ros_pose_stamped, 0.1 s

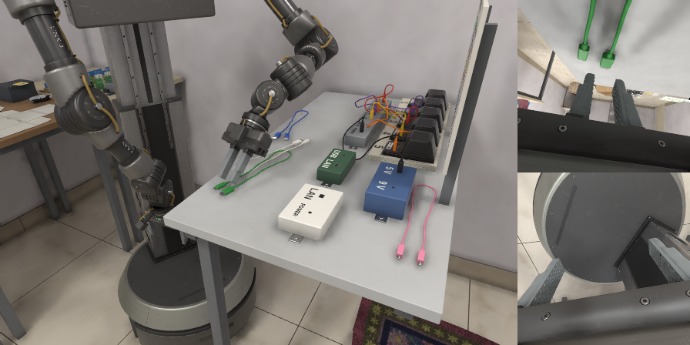R 130 -71 506, -20 6 -98, -76 -64 11, 110. L 436 34 843, 21 -67 -71, 95 30 0, 25. Base. Camera 1084 -253 1239, -76 43 -48, 51 86 -4
right_pose: {position: {x: 0.1302, y: -0.0708, z: 0.5058}, orientation: {x: 0.900, y: -0.424, z: -0.103, w: 0.013}}
right_gripper: {position: 0.1100}
left_pose: {position: {x: 0.4358, y: 0.0340, z: 0.8433}, orientation: {x: 0.547, y: 0.745, z: -0.224, w: 0.308}}
left_gripper: {position: 0.0247}
base: {forward: 0.0000, left: 0.0000, turn_left: 0.000}

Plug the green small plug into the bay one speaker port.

right_pose: {position: {x: 0.1301, y: -0.0707, z: 0.5058}, orientation: {x: 0.900, y: -0.424, z: -0.103, w: 0.013}}
left_pose: {position: {x: 0.4353, y: 0.0347, z: 0.8392}, orientation: {x: 0.546, y: 0.745, z: -0.226, w: 0.308}}
base: {forward: 0.0000, left: 0.0001, turn_left: 0.000}
